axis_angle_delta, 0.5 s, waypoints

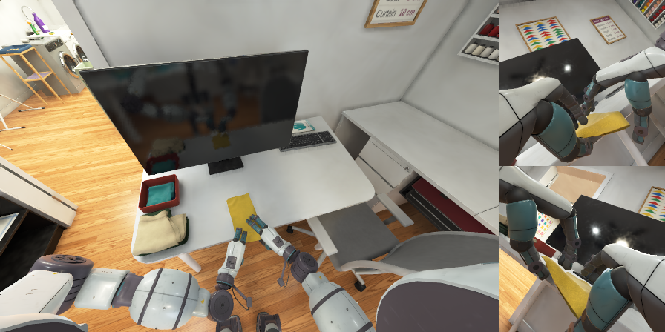R 403 -65 273, 59 45 -67, 53 40 74, 104, tips 21 -4 153, 30 121 155, 6 120 154. L 365 3 296, 72 -21 -66, -63 19 -75, 27, tips 22 -32 154, 30 -79 155, 6 -80 155. Base. Head -5 48. Camera 104 -7 1073, 67 -6 -74, -9 -100 0

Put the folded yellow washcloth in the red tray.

right position: 1.9 1.3 0.4; gripper: 9.4; thumb: 0.0 0.6 0.1; index: 0.0 -0.2 0.1; middle: 0.0 -0.2 0.0
left position: -0.6 0.1 -0.3; rotation: -0.49 -0.82 -0.30 0.1; gripper: 0.9; thumb: 0.0 -1.0 0.0; index: 0.0 0.8 0.0; middle: 0.0 0.8 0.0
base: 0.0 0.0 0.0
